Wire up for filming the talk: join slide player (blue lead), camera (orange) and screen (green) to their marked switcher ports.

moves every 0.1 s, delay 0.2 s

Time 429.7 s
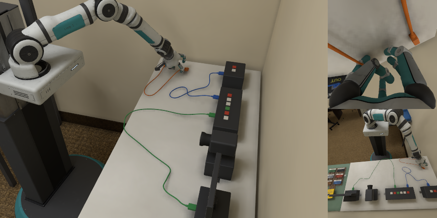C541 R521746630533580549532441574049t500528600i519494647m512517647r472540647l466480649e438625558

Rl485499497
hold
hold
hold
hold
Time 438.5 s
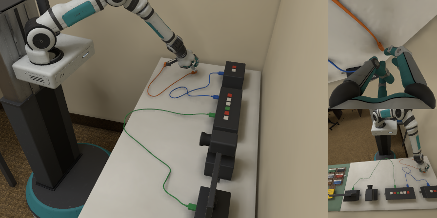C541 R542738617542581541558441556039t500528600i519494647m520528647r488516647l480494647e450612567

R495499485 B498514500
R495499486 B498514500
R495499487 B498513500
R495499488 B499512500
R495499489 B499511500
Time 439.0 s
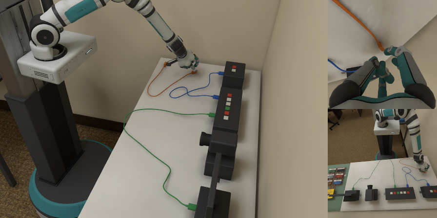C541 R542738617542581541558441556039t500528600i519494647m520528647r488516647l480494647e452609571

R496499489 B499511500
R496499491 B499509500
R496498492 B499508500
R497498493 B499507500
R498499494 B499506500
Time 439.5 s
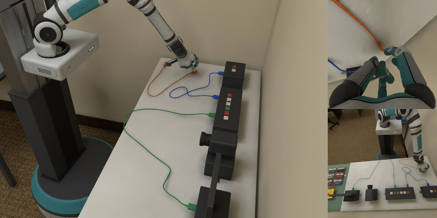C541 R542738617542581541558441556039t500528600i519494647m520528647r488516647l480494647e454607574

R498500496 B499504500
R497499497 B500502500
B500501500
R499499498
R499499499
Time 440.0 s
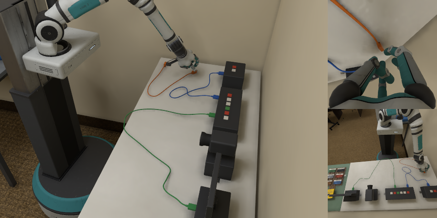C541 R542738618542581541558441556039t500528600i519494647m520528647r488516647l480494647e454607575

hold
hold
R499513499500505500500
R500526499500509500500
R500524500
R499514500500502499500
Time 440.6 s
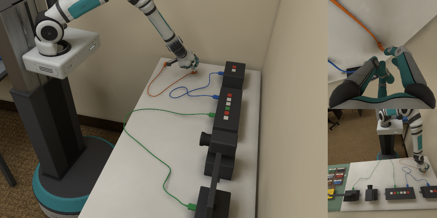C541 R542740617543581540560441554039t500528600i519494647m520528647r488516647l480494647e455608576

R498507500
R497502501
R497499502
R496498502
R497498502
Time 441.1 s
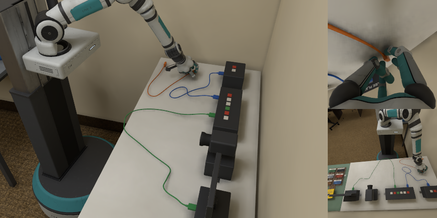C541 R542748617546581537563441551039t500528600i519494647m520528647r488516647l480494647e457614578

R497498502
hold
hold
hold
Ri491503500
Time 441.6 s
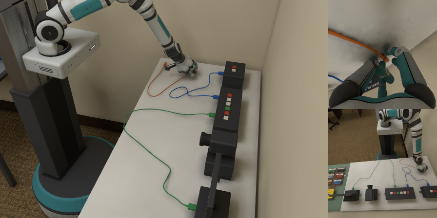C541 R541748619546581537563441551039t500528600i519494647m520528647r488516647l480494647e456613579

hold
hold
hold
hold
hold
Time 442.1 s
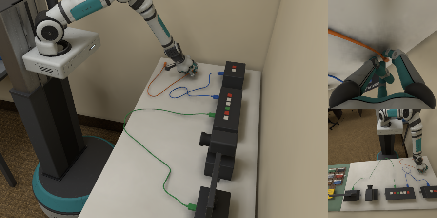C541 R541748619546581537563441551039t500528600i512496647m520528647r488516647l480494647e456613578

hold
hold
hold
R498499501i499500500
R497499502
R496499502500498500500
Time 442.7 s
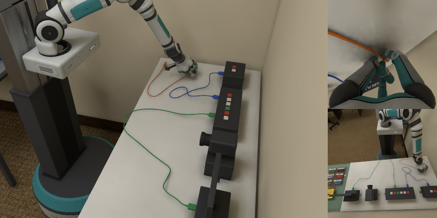C541 R541748619546581537563441551039t500528600i510497647m520528647r488516647l480494647e456613578

R496499502500496500500
R497500502500495500500
R497500501500495500500
hold
R498499500500499500500
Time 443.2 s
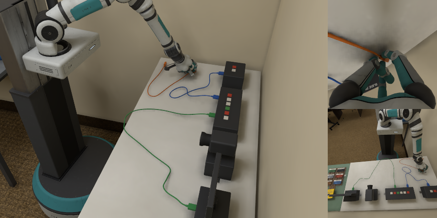C541 R540748620544581539560441554039t500528600i509497647m520528647r488516647l480494647e457614579

hold
hold
hold
Rl501500500
R499499500
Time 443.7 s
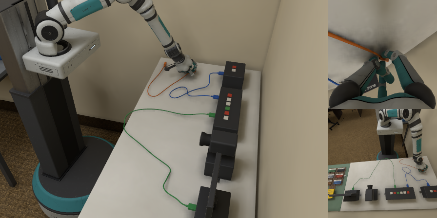C541 R540748620543581540559441556039t500528600i509497647m520528647r488516647l480494647e457614578

hold
R499499500
hold
Rl499499501
hold
Rl498498501
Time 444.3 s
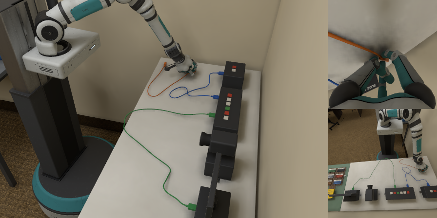C541 R540748621543581540559441556039t500528600i509497647m520528647r488516647l481494646e457614578

R498499499
Rl497498501
hold
hold
R498499498500503500500l498498500
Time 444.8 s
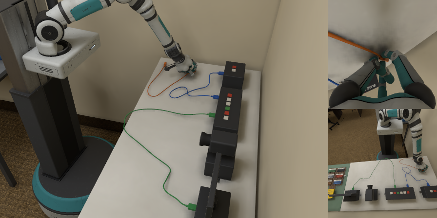C541 R540748621543581540559441556039t500528600i509497647m520528647r488516647l481494647e457614578

R497499498500506500500
R497499499500505500500l499498500
Rl500498501
Rl501499501
Rl502499502
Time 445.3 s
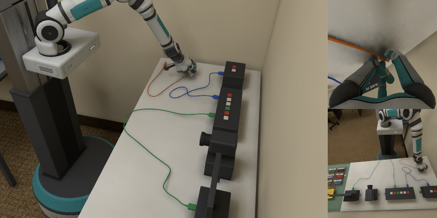C541 R540748620545581538562441552039t500528600i509497647m520528647r488516647l480493646e456613579

Rl503499501
hold
Rl501499500
Rl499498499
Rl497498499
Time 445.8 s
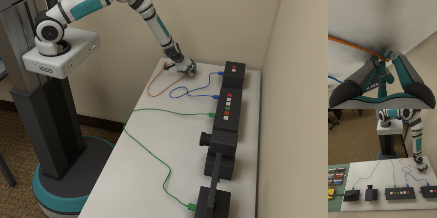C541 R540748620545581538562441552039t500528600i509497647m520528647r488516647l482494647e456613579

Rl495498498
Rl494498499
Rl497499501
Ri496501499l503502502
Rl511504500
